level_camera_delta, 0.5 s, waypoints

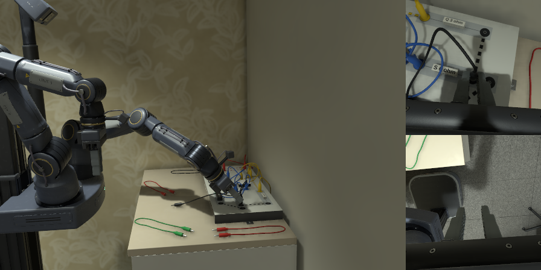R -309 305 1060, 0 100 0, 8 0 -100, 25. L 112 508 1330, 62 76 17, 27 0 -96, 11. Base. Camera 1371, -1 20 98, 100 3 0

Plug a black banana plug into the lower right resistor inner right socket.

R500500500 L496519500500500503489 B500500500
